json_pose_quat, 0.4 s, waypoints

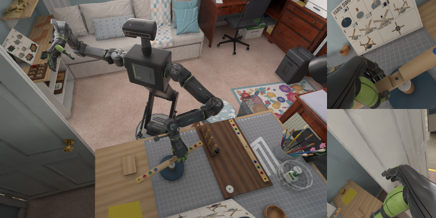R 372 -336 1386, 40 77 -49, 84 -52 -13, 96, tips 15 -12 123, 21 106 124, 4 106 125, -13 107 122, -28 104 102. L 487 389 991, 6 -2 -100, -58 -81 -2, 24, tips 14 -26 124, 22 -64 125, 4 -65 125, -13 -65 122, -27 -60 109. Base. Camera 854 493 1970, -54 -26 -80, -39 92 -3
{"right": {"position": [0.372, -0.336, 1.386], "rotation": [0.293, -0.769, -0.391, -0.412], "gripper": 0.096, "thumb": [0.015, -0.012, 0.123], "index": [0.021, 0.106, 0.124], "middle": [0.004, 0.106, 0.125], "ring": [-0.013, 0.107, 0.122], "little": [-0.028, 0.104, 0.102]}, "left": {"position": [0.487, 0.389, 0.991], "rotation": [0.001, -0.951, 0.307, -0.032], "gripper": 0.024, "thumb": [0.014, -0.026, 0.124], "index": [0.022, -0.064, 0.125], "middle": [0.004, -0.065, 0.125], "ring": [-0.013, -0.065, 0.122], "little": [-0.027, -0.060, 0.109]}, "base": [0.000, 0.000, 0.000]}

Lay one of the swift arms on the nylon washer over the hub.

{"left": {"position": [0.489, 0.390, 0.984], "rotation": [0.001, -0.951, 0.307, -0.026], "gripper": 0.009, "thumb": [0.018, -0.059, 0.112], "index": [0.021, -0.047, 0.120], "middle": [0.004, -0.056, 0.122], "ring": [-0.012, -0.060, 0.121]}, "base": [0.001, 0.000, 0.000]}
